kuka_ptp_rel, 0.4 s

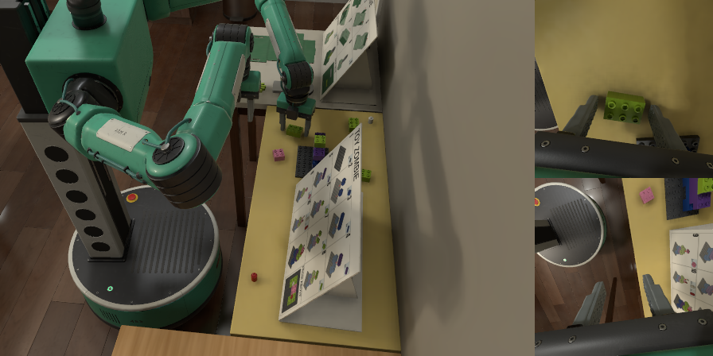R joints 116 44 -94 128 -67 89 0, 409 -146 280, 0 1 -100, 99 -11 0, 51. L joints 93 26 -112 98 -91 69 -38, 567 83 18, 0 -1 -100, 94 -35 0, 68. Torso joints 550. Camera 485 -1036 1061, 0 66 -75, 100 0 0

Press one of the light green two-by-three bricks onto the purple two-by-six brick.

L: PTP_REL {A1 -0.09, A2 -0.05, A3 -0.02, A4 -0.11, A5 0.01, A6 -0.02, A7 -0.07}
L: GRIP(28.2)
